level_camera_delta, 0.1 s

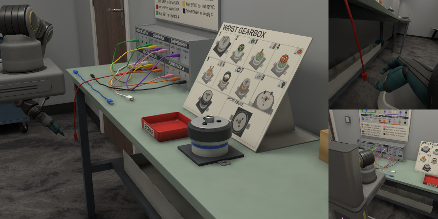R -447 614 1717, 60 76 24, 37 0 -93, 15, tips 13 20 104, 13 59 105, 5 36 62. Base. Camera 1224, -1 30 96, 100 4 0

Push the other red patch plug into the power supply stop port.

R503515500501500500499t500500500i500499500m500501499 B500500500
